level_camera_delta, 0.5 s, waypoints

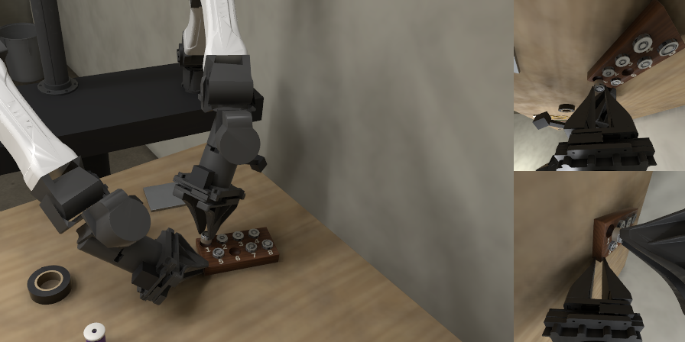R -41 621 564, 82 57 5, 55 -81 18, 13. L -32 596 618, -26 86 -44, 85 0 -52, 18. Camera 1444, 5 60 80, 100 -8 0

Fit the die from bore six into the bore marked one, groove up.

R500500500500500500499 L497505501500500501495
